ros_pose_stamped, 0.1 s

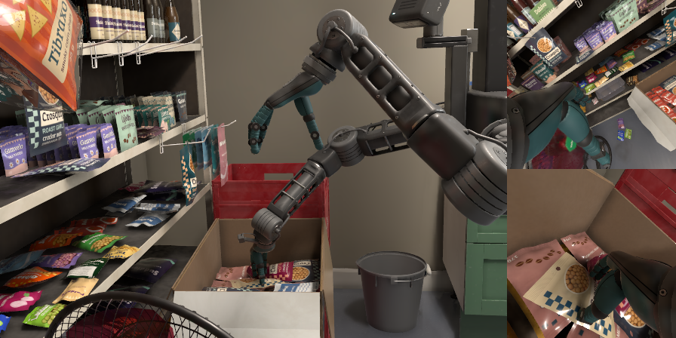R 620 -302 449, -2 7 -100, 27 -96 -8, 71, tips 15 4 124, 21 89 126, 5 91 125, -13 92 122. L 500 332 981, 0 0 -100, -100 0 0, 96, tips 15 12 123, 21 -106 124, 4 -106 125, -13 -107 122. Base. Camera 475 1376 1159, 8 -97 -21, -100 -8 -5
right_pose: {position: {x: 0.6196, y: -0.3024, z: 0.4492}, orientation: {x: -0.990, y: -0.135, z: 0.005, w: 0.038}}
right_gripper: {position: 0.0712}
right_thumb: {thumb_x: 0.0151, thumb_y: 0.0039, thumb_z: 0.1243}
right_index: {index_x: 0.0212, index_y: 0.0892, index_z: 0.1256}
right_middle: {middle_x: 0.0045, middle_y: 0.0910, middle_z: 0.1250}
right_ring: {ring_x: -0.0126, ring_y: 0.0920, ring_z: 0.1218}
left_pose: {position: {x: 0.5000, y: 0.3319, z: 0.9808}, orientation: {x: 0.708, y: -0.707, z: 0.000, w: 0.000}}
left_gripper: {position: 0.0960}
left_thumb: {thumb_x: 0.0150, thumb_y: 0.0120, thumb_z: 0.1231}
left_index: {index_x: 0.0211, index_y: -0.1056, index_z: 0.1242}
left_middle: {middle_x: 0.0040, middle_y: -0.1062, middle_z: 0.1253}
left_ring: {ring_x: -0.0126, ring_y: -0.1069, ring_z: 0.1215}
base: {forward: 0.0000, left: 0.0000, turn_left: 0.000}

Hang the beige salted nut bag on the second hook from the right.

right_pose: {position: {x: 0.6180, y: -0.2981, z: 0.4459}, orientation: {x: -0.990, y: -0.136, z: 0.003, w: 0.027}}
right_gripper: {position: 0.0691}
right_thumb: {thumb_x: 0.0151, thumb_y: 0.0044, thumb_z: 0.1243}
right_index: {index_x: 0.0212, index_y: 0.0877, index_z: 0.1254}
right_middle: {middle_x: 0.0035, middle_y: 0.0889, middle_z: 0.1250}
right_ring: {ring_x: -0.0126, ring_y: 0.0896, ring_z: 0.1218}
left_pose: {position: {x: 0.4998, y: 0.3318, z: 0.9807}, orientation: {x: 0.708, y: -0.707, z: 0.000, w: 0.000}}
base: {forward: 0.0000, left: 0.0001, turn_left: 0.000}
